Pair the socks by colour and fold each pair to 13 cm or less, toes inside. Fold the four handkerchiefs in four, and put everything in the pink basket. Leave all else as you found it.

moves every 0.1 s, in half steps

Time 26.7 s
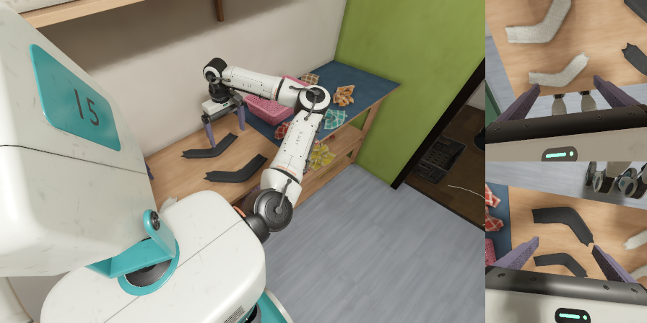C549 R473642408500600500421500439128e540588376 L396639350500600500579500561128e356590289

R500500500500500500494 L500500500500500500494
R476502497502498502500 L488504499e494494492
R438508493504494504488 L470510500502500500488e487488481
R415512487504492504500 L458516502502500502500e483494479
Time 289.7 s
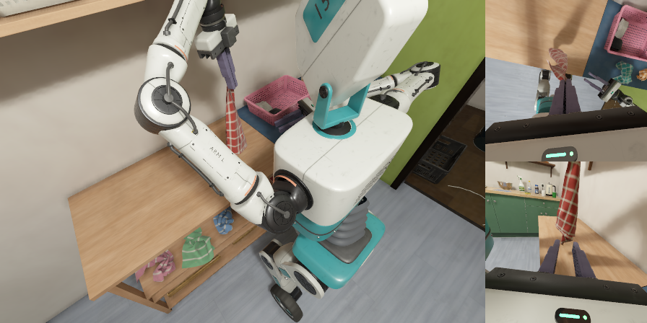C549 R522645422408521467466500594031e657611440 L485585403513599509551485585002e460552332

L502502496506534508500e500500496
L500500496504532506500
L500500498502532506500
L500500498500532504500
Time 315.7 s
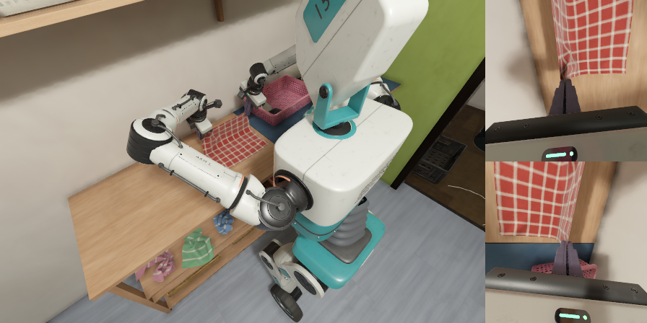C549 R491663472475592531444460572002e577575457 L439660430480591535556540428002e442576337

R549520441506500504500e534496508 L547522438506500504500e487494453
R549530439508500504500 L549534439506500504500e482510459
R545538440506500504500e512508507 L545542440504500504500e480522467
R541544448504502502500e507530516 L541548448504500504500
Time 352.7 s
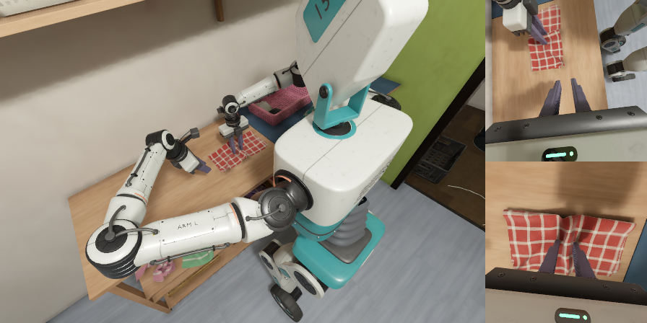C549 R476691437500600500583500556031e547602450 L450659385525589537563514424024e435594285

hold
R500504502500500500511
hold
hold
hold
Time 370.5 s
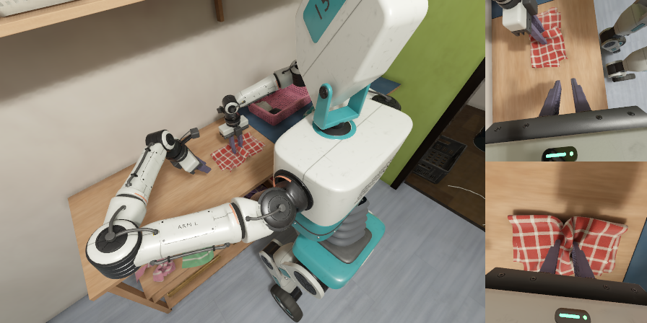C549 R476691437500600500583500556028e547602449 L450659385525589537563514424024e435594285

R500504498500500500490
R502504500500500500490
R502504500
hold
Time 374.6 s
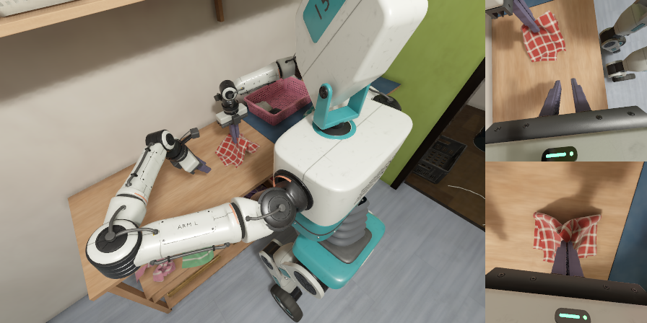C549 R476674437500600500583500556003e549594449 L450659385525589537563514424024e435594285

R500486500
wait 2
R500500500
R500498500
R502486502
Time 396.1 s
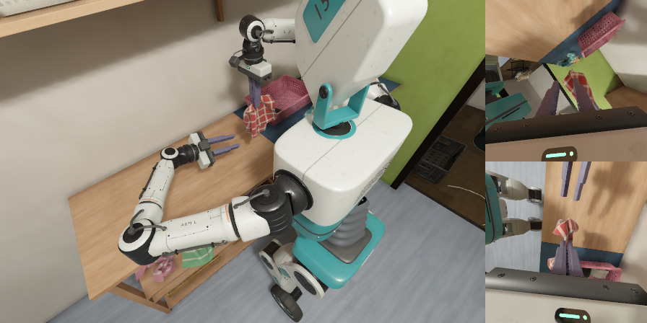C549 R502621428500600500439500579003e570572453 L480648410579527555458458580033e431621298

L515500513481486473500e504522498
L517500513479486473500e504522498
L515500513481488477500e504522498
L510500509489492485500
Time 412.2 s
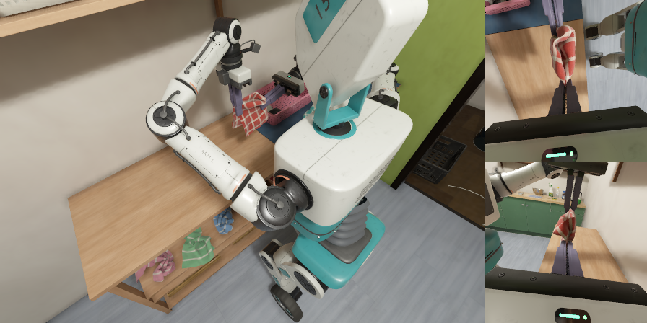C549 R505621426423524441439500579008e631616460 L486616411500600500561500421004e450575350

hold
R500500500
hold
R500500500500500500520
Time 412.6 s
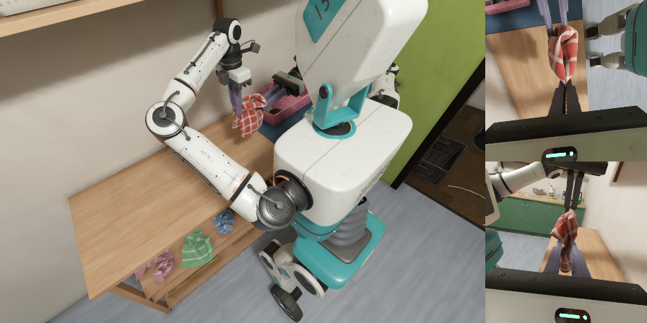C549 R505621426423524441439500579030e631617460 L485616411500600500561500421004e450575350

hold
hold
hold
R502502500
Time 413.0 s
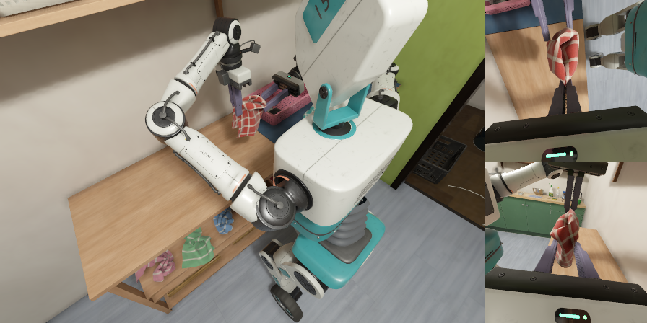C549 R505621426423524441439500579040e631617460 L485616411500600500561500421004e450575350

R508504504
R513506511
R525510521
R535514528
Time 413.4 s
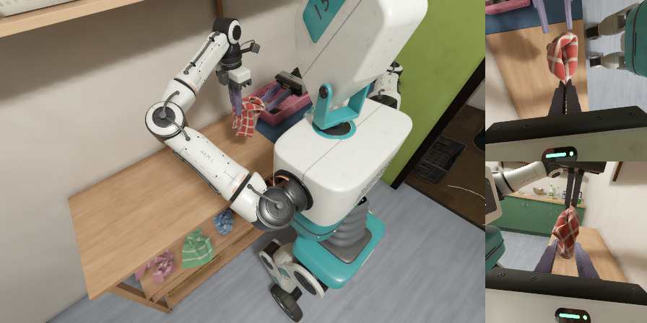C549 R509623429423524441439500579040e634617458 L485616411500600500561500421004e450575350

R544518534
R546520537
R529512522
R510504507
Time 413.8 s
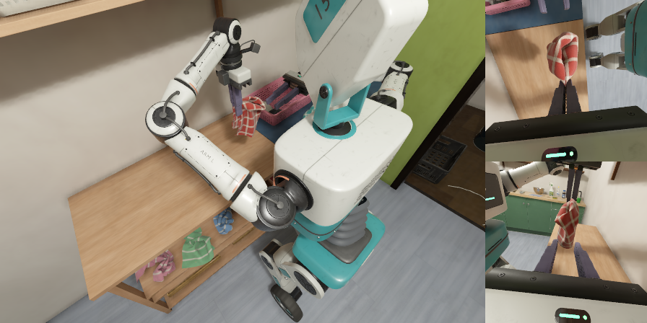C549 R517626435423524441439500579040e641616454 L485616411500600500561500421004e450575350

hold
hold
hold
hold
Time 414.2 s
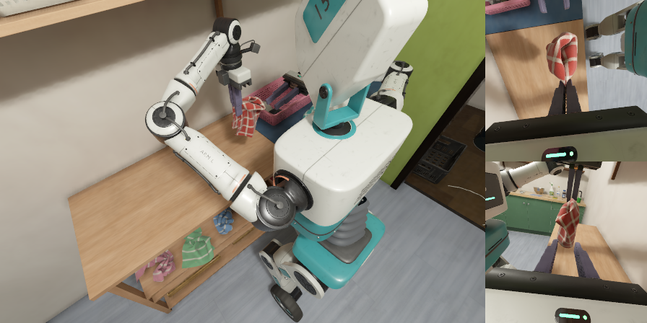C549 R517626435423524441439500579040e641616454 L485616411500600500561500421004e450575350

hold
hold
hold
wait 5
R496492498509500488508 L500514500504500496500e491498485
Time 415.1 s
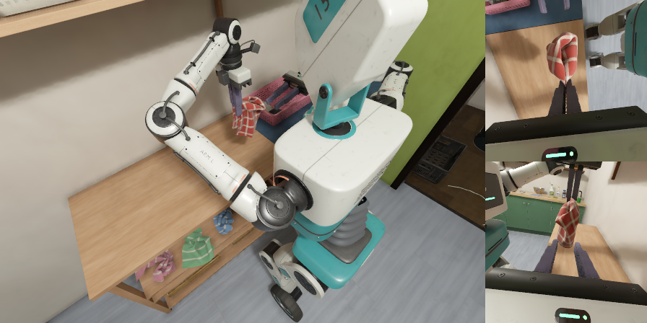C549 R517626435423525441439500579040e641616454 L485616411500600500561500421004e450575350

R490484493515500479515 L500528500506500492500e481500473
R488480491519500477500 L498532498507500490500e477510475
R488482491519500477523 L498532500507500490500
R488484491517500477500 L500530502509500490500
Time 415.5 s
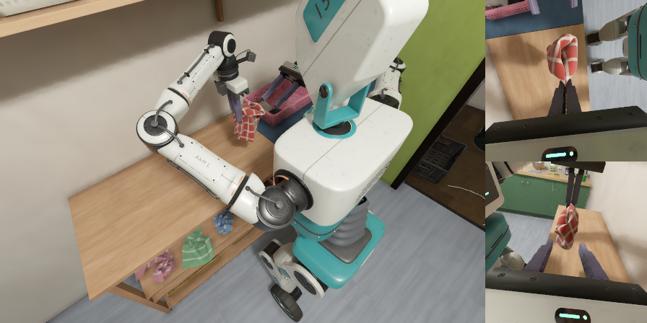C549 R515622433430546446439500579063e634612458 L485624411507600505561500421004e445577345

R488486491517500477508 L500528500509500490500
R488490491519500477500 L500524498507500490500
R486494491519500477503 L500522498506500492500
R486498491517500477500 L500520500506500492500
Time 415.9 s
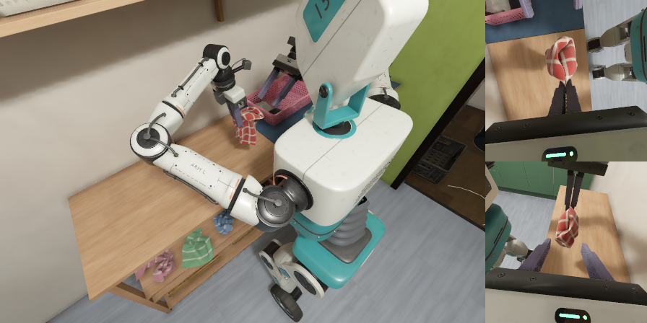C549 R512620431440565453439500579073e623607464 L485629410514598511561500421004e441583341

R487500489517502479503e445464513 L500518500504500492500
R487500487517502479500e445458509 L500516500504500492500
R487500489517500479503 L500516500504500494500
R485500487515500479500 L498514500506500494500
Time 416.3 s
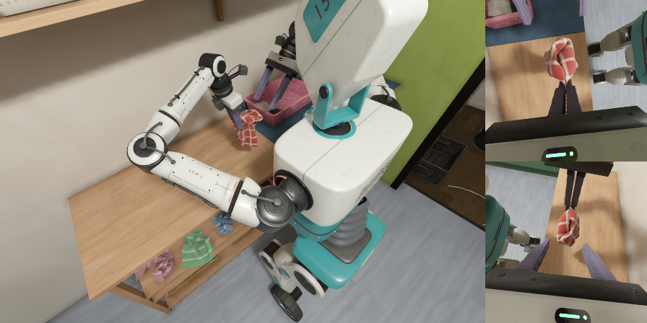C549 R509620429452580463439500579079e610599466 L485633410519597514562500421004e438587338

R485500487515500479503 L500516500506500494500
R483500487517500479500 L500512500504500494500
R483500487517500479503 L500510500504500492500
R483500485517500479500 L500510500506500492500
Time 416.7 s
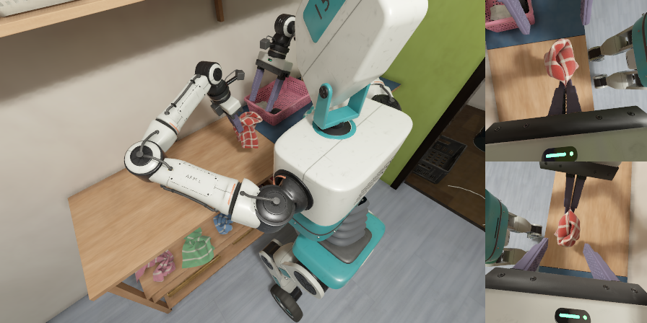C549 R505620426464589472439500579085e595590465 L485635410523596518562500421004e436591335

R483500485515500481500 L500508500506500494500
R488500491511500489500
hold
hold
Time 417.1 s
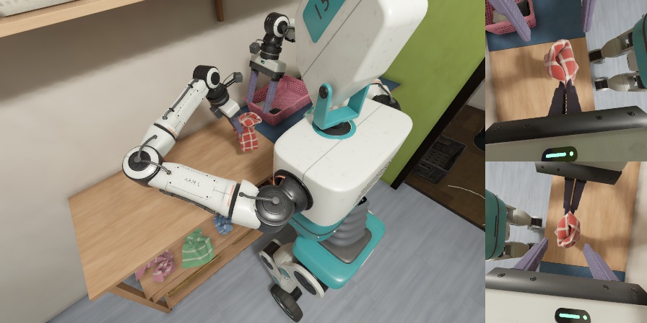C549 R503620425473594480439500579085e586585463 L485636410525595520562500421004e434593333

hold
hold
hold
hold
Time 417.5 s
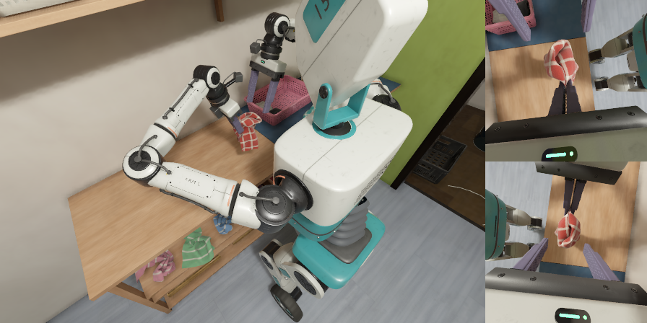C549 R503620425473594480439500579085e587585463 L485636410525595520562500421004e435593333

hold
hold
hold
hold
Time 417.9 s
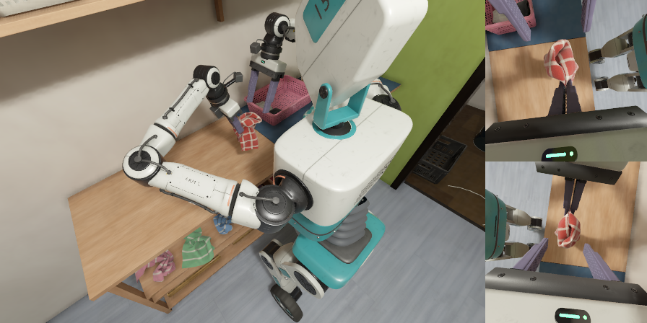C549 R503620425473594480439500579085e587585463 L485636410525595520562500421004e435593333

hold
hold
hold
hold
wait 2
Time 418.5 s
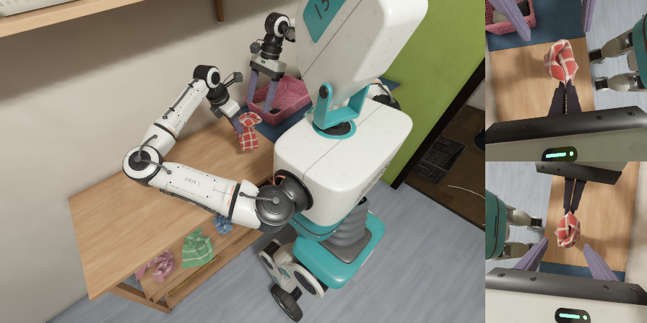C549 R503620425473594480439500579085e587585463 L485636410525595520562500421004e435593333

R482506491491500510503 L500500500502500496500
R465514482487500517500 L500500500504500494500
R465526482489498511500
R475534481
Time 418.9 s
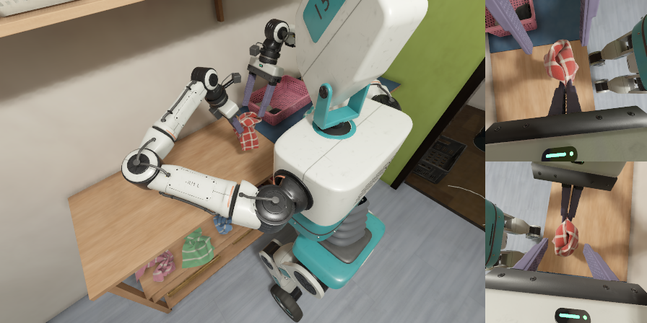C549 R498623422466590473439500579085e586589464 L485636411528593522562500421004e434594331

R481542483
R485544487
R488536491e496508502
R494526494
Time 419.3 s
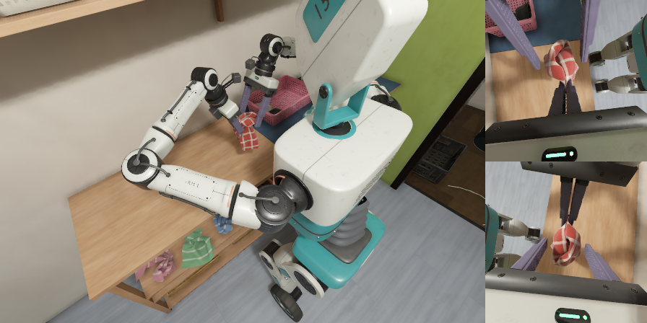C549 R494632419466590473438501579088e584592465 L485636411528593522562500421004e434594331

R496514496
hold
R500500500
R502498500500500500487
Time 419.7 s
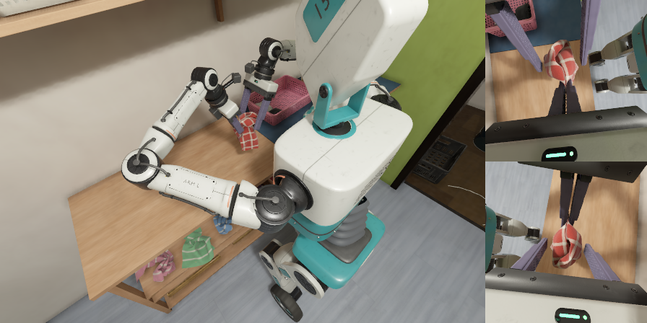C549 R494634418466590473438500579088e584593465 L485636410528594522562500421004e434594331

hold
R500500500
hold
hold
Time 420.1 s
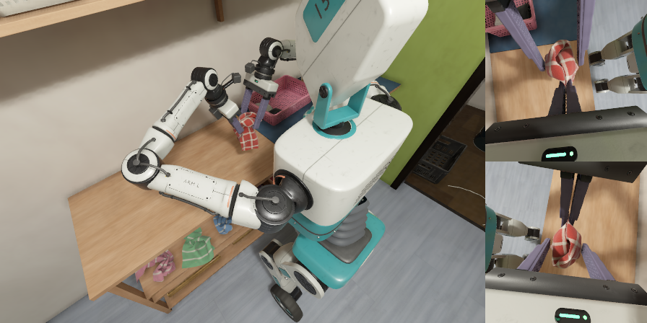C549 R494634418466590473438500579075e584593465 L485636410528594522562500421004e434594331

hold
R500500500500500500486
hold
R500500500500500500490
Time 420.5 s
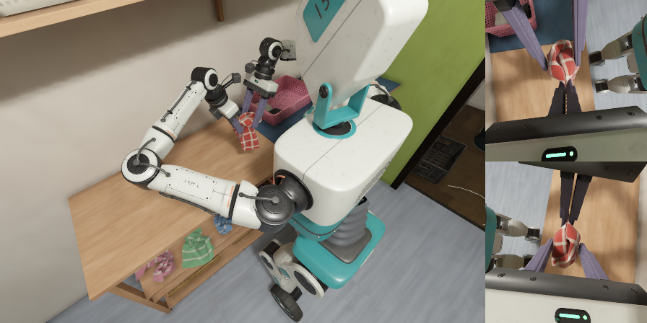C549 R494634418466590473438500579052e584593465 L485636410528593522562500421004e434594331

R500500500500500500490
R500500500500500500495
hold
hold
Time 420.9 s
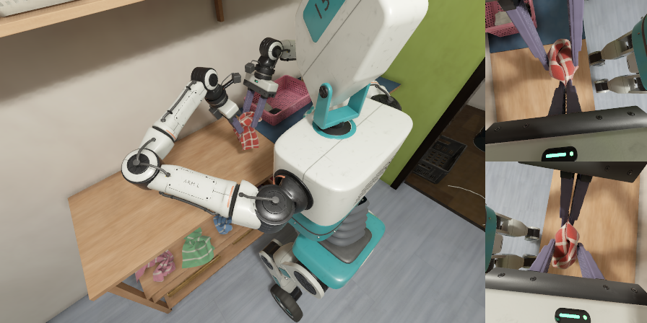C549 R494634418466590473438500579051e584593465 L485636410528593522562500421004e434594331

hold
hold
hold
R500500500500500500490
